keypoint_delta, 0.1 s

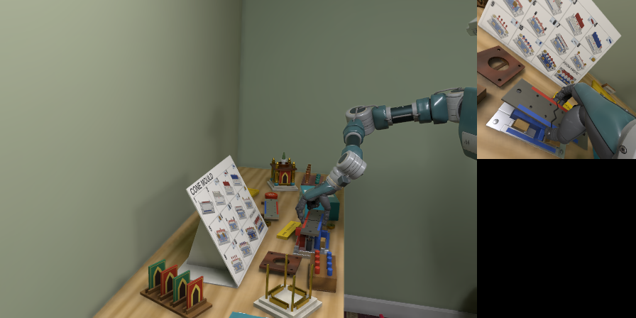R 263 528 1345, 0 100 1, -96 0 27, 51, tips 15 12 124, 23 79 125, 6 78 125, -10 42 56, -22 42 51. Base. Camera 617, 1 24 97, 100 -3 0

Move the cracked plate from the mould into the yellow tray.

R501487500485499503513499495t501517498i500492499m500492498r500500500l500500500 B500500500
